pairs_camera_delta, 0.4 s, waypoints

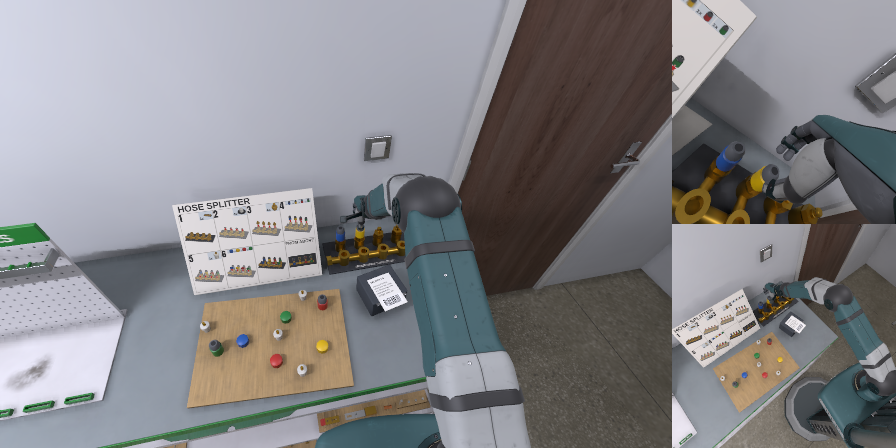R 77 -9 1080, -4 62 78, -7 -78 62, 41, tips 15 19 125, 23 75 125, 6 75 126. Base. Camera 928, 0 -69 -73

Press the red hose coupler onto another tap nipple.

position x=-66 y=+118 z=-72 rotation rx=-0.2 ry=-5.4 rz=-7.4 grip=-1 thumb thumb_x=-1 thumb_y=+1 thumb_z=+0 index index_x=+0 index_y=+0 index_z=+0 middle middle_x=+0 middle_y=+0 middle_z=+0 | base forward=+0 left=+0 turn_left=+0.0
